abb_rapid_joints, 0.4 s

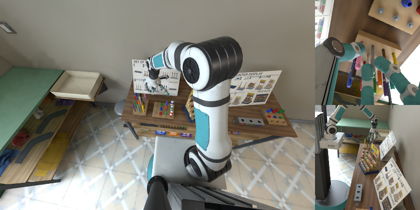R joints -30 26 104 3 47 -120, 522 282 196, 2 6 -100, -85 53 1, 21, tips 0 -19 147, 113 -36 129, 11 15 146, -11 15 147, -108 -35 133. Torso joints 693. Base. Camera 10 195 843, 51 5 -86, 10 -99 0
MoveAbsJ [-30.2,26.4,103.8,3.5,46.7,-120.1], vmax, fine, tool0;
g_MoveTo 20.8;
Set_thumb [0.0,-18.8,146.8];
Set_index [112.8,-36.4,129.0];
Set_middle [10.9,14.6,146.3];
Set_ring [-10.8,14.7,147.1];
Set_little [-108.0,-35.3,133.5];
Set_torso [693.2];
Set_base [0.0,0.0,0.0];

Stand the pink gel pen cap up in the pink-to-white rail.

MoveAbsJ [-35.6,32.8,97.1,4.6,46.9,-137.5], vmax, fine, tool0;
g_MoveTo 20.9;
Set_index [112.3,-36.6,129.5];
Set_middle [11.0,14.6,146.3];
Set_ring [-11.1,15.6,147.3];
Set_little [-112.5,-36.7,128.9];
Set_base [0.0,0.1,0.0];
